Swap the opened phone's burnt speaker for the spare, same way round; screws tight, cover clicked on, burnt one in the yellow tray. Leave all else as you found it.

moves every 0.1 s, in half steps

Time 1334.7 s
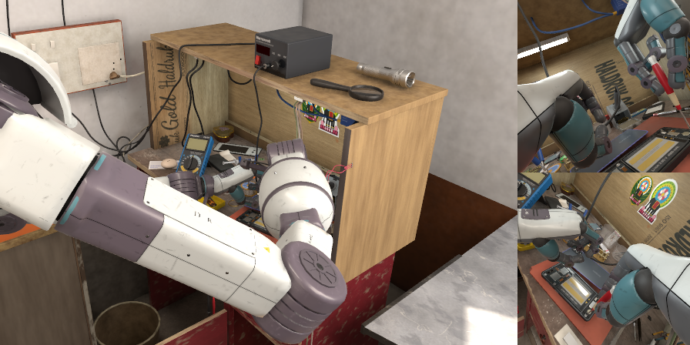C528 R521683539496600506530495595000t521544652i524570655m509556579e516629396 L510692568573566521442574466000t524455633i527428636m509446592e346672520

R500504500
R500504500
hold
hold
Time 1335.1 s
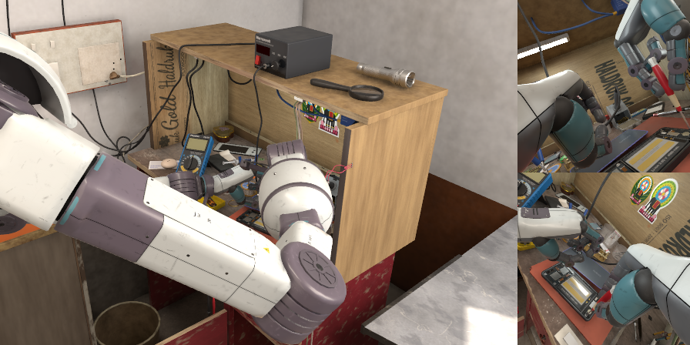C528 R521683539496600506530495595000t521544652i524570655m509556579e516629396 L510692568573566521442574466000t524455633i527428636m509446592e346672520

R499502498500524500500
R499504498500552500500
R496504498500576500500
R493502497499590498500e451556542
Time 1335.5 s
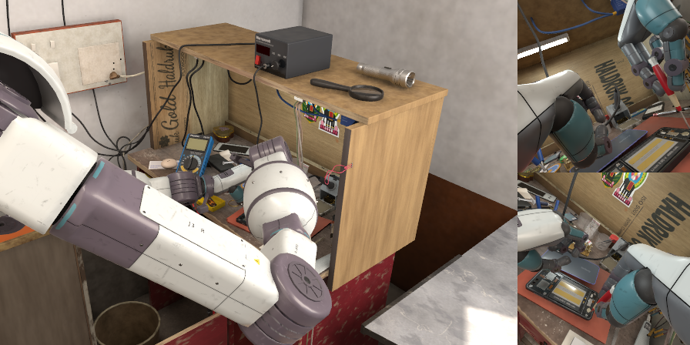C528 R521683539497600507557496582000t521544652i524570655m509556579e511636398 L510692568573566521442574466000t524455633i527428636m509446592e346672520

R494502499499598498500
R497502499498600497500
R497502499498600497500e439542594
R494500499498598497500
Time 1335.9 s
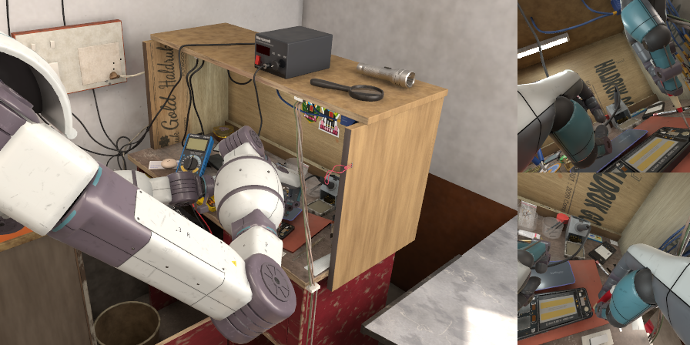C528 R521684538502600508598497519000t522544652i524570655m509556579e500646411 L510692568573566521442574466000t524455633i527428636m509446592e346672520

R496498501496596498500
R496500501496586498500e440512603
R496498501495556496500
R497496499
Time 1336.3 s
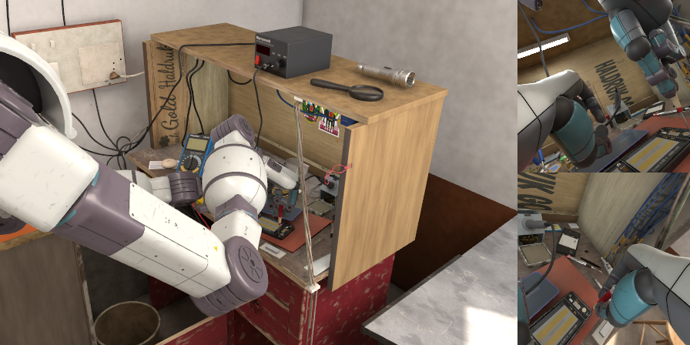C528 R520684538505600505596496471000t522544652i524570655m509556579e489650429 L510692569573566521442574466000t524455633i527428636m509446592e346672520

R502492499
R502490499497494499500
R501492502497458499500
R501496502500416500500e560484409
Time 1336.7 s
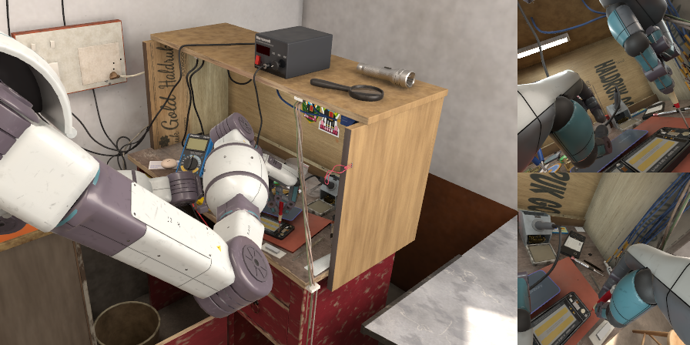C528 R520682538506600504598495481000t522544652i524570655m509556579e491649427 L510692568573566521442574466000t524455633i527428636m509446592e346672520

R504500499500394500500
R505498497501388502500e576462382
R503500501502386503500
R503500501503388505500e568442403
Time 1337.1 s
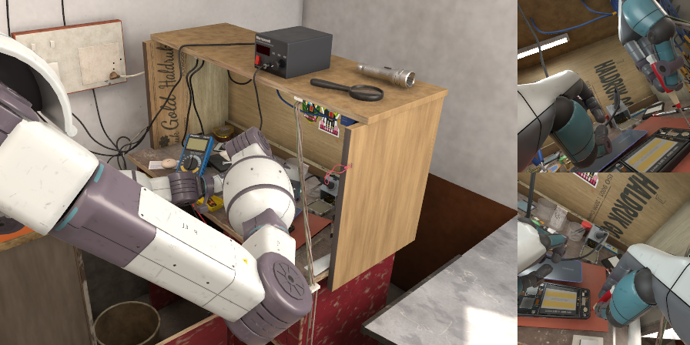C528 R521682538502600505578496562000t522544652i524570655m509556579e505641406 L510692568573566521442574466000t524455633i527428636m509446592e346672520

R502498503503396505500
R504498502503404505500
R503500501503428505500
R504498499505464504500
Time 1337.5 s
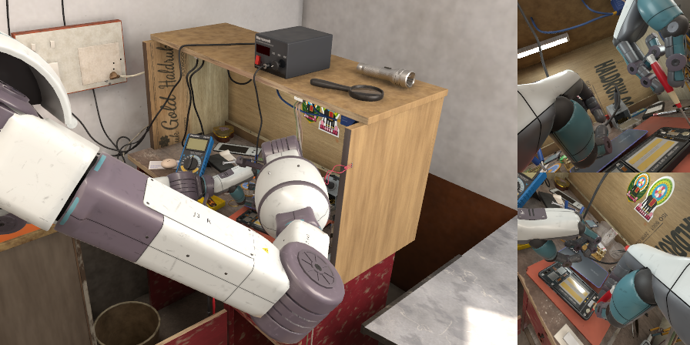C528 R521682539498600505531496595000t522544652i524570655m509556579e515630397 L510692568573566521442574466000t524455633i527428636m509446592e346672520

hold
hold
hold
R501502502501500502500
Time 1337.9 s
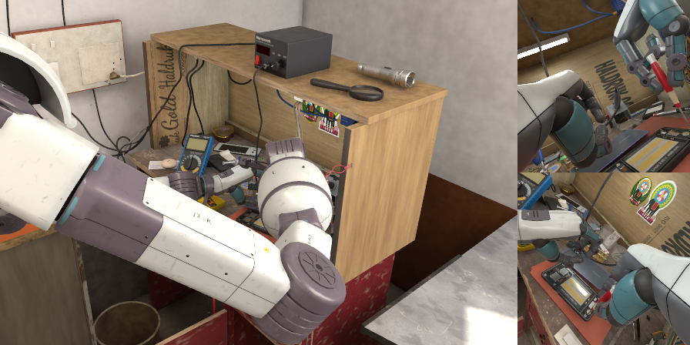C528 R521682539497600506530495595000t522544652i524570655m509556579e516629396 L510692568573566521442574466000t524455633i527428636m509446592e346672520

R499504503
R498506501
R498504501
R500504500
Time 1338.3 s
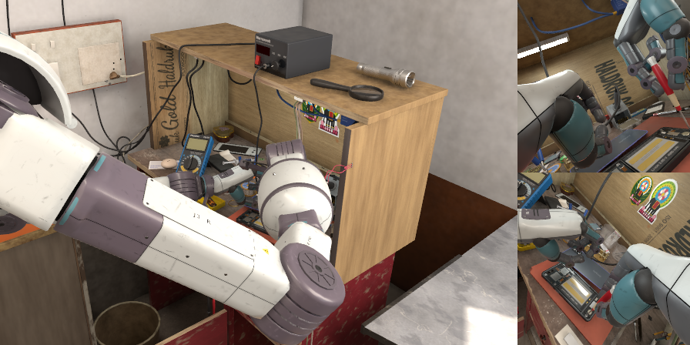C528 R521683539496600506530495595000t522544652i524570655m509556579e515630396 L510692568573566521442574466000t524455633i527428636m509446592e346672520

R500504500
hold
hold
R499502498500524500500
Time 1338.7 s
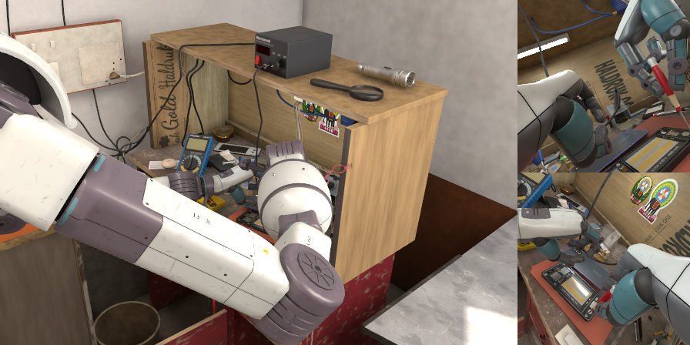C528 R521683539497600506531495595000t522544652i524570655m509556579e515630396 L510692568573566521442574466000t524455633i527428636m509446592e346672520

R499502498500550500500e478532510
R494504499500576500500
R496502498499590498500
R494502499499598498500e443556563
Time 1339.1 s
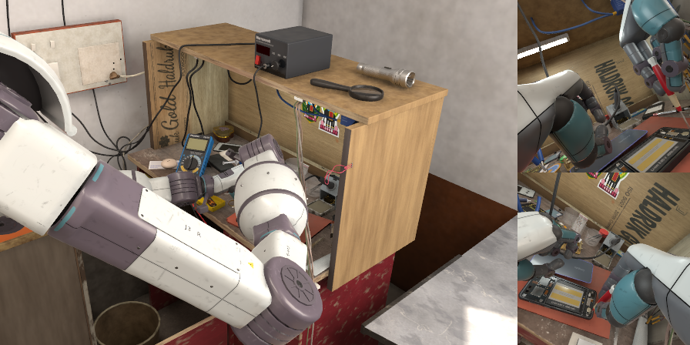C528 R521683538499600508575496566000t521544652i524570655m509556579e508639400 L510692568573566521442574466000t524455633i527428636m509446592e346672520

R497502499499600498500
R497502499498600497500
R497504499496598498500e434534605
R496500501496596498500
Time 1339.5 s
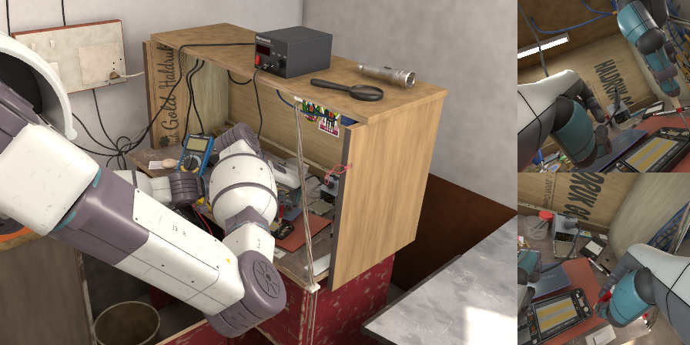C528 R521684538502600507599497511000t522544652i524570655m509556579e496648416 L510692568573566521442574466000t524455633i527428636m509446592e346672520

R496498501495588496500
R496500501495556496500e462502570
hold
R501500497
